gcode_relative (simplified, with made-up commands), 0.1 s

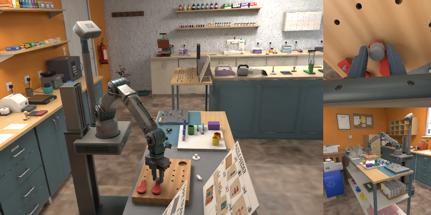R 447 -478 74, -1 0 -100, 87 -50 -1, 29. Base. Camera 593 -1512 814, -10 94 -34, 99 9 -4

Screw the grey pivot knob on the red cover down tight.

G91 G1 X-0.3 Y-0.1 Z-0.4 A0.1 B0.0 C-9.4 S17.6
